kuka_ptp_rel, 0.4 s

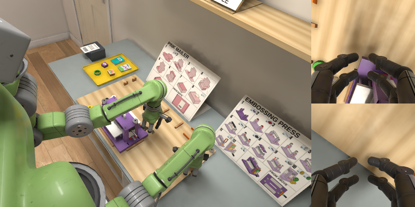R joints -1 -3 58 60 115 154 75, 525 -191 67, 1 0 -100, 77 64 1, 17, tips 18 -17 145, 18 16 145, -18 16 145, -18 -16 144. L joints -20 -10 85 39 58 -146 94, 502 50 115, 3 -1 -100, -96 -29 -3, 16, tips 19 16 147, 18 -16 147, -18 -16 147, -18 16 146. Torso joints 667. Base. Camera 116 -341 895, 47 47 -74, 77 -63 9

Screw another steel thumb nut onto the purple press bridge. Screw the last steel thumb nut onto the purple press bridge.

R: PTP_REL {A1 -2.56, A2 0.03, A3 4.92, A4 -6.71, A5 4.94, A6 -5.74, A7 -30.40}
R: GRIP(12.0)
R: SET_thumb({thumb_x 0.0, thumb_y 2.3, thumb_z 0.2})
R: SET_index({index_x 0.0, index_y -2.2, index_z 0.4})
R: SET_middle({middle_x 0.0, middle_y -2.7, middle_z 0.4})
R: SET_ring({ring_x 0.0, ring_y 2.2, ring_z 0.4})
L: PTP_REL {A1 5.90, A2 3.22, A3 -4.05, A4 -1.03, A5 -5.34, A6 6.56, A7 4.91}
L: GRIP(16.2)
